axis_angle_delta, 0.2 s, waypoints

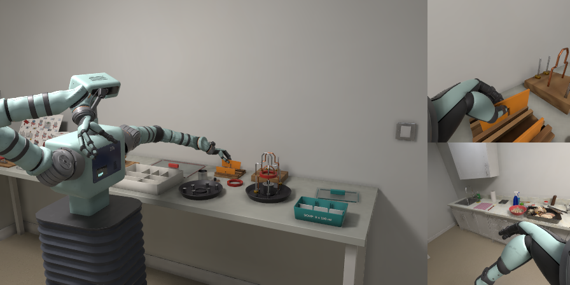R 363 -363 1360, 74 10 -67, 3 -99 -12, 81, tips 13 -10 103, 18 89 104, 3 90 105. L 316 821 959, 64 -12 -76, -25 -97 -5, 0, tips 15 -37 102, 19 -49 104, 4 -46 102. Base. Camera 1030 -1222 1633, -35 90 -25, 93 36 -2

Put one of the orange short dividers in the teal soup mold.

right position: 0.0 0.0 0.0; rotation: 0.96 -0.27 0.11 0.1
left position: 0.0 0.0 4.6; rotation: -0.51 -0.36 -0.78 0.1; thumb: 0.0 -1.5 -0.8; index: -0.1 0.8 -0.3; middle: 0.1 0.6 -0.3
base: 0.0 0.0 0.0
